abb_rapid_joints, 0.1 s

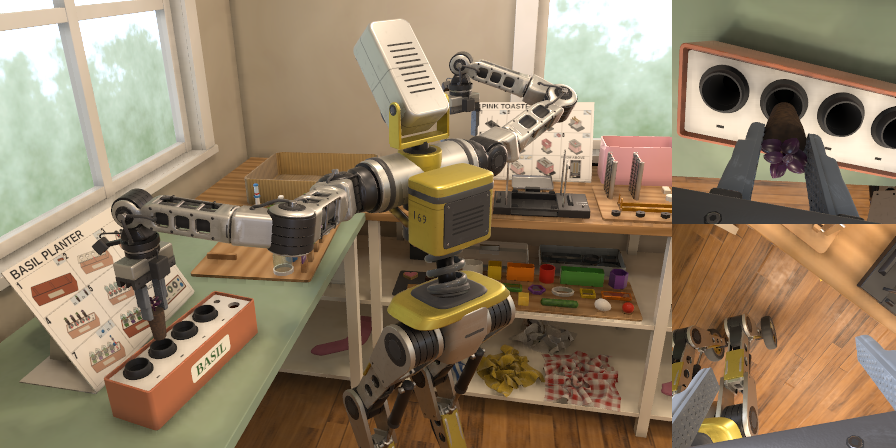R joints 2 105 32 120 -58 110 -141, 281 -350 1117, 0 0 -100, 0 -100 0, 110. L joints 79 136 -75 88 98 -98 -13, 39 661 1002, 0 -1 -100, 54 -84 0, 32. Torso joints 374. Base. Camera -1014 868 1583, 79 -47 -39, -53 -85 -6
T_ROB_R: MoveAbsJ [2.5,105.5,31.5,119.5,-58.0,109.7,-140.7], vmax, fine, tool0;
T_ROB_R: g_MoveTo 110.0;
T_ROB_L: MoveAbsJ [78.9,135.7,-75.0,88.4,97.9,-97.7,-13.0], vmax, fine, tool0;
T_ROB_L: g_MoveTo 31.8;
Set_torso [373.9];
Set_base [0.0,0.0,0.0];

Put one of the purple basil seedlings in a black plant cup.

T_ROB_L: MoveAbsJ [79.5,135.8,-76.3,88.7,97.6,-96.8,-12.9], vmax, fine, tool0;
T_ROB_L: g_MoveTo 26.3;
Set_base [-0.2,-0.1,0.0];
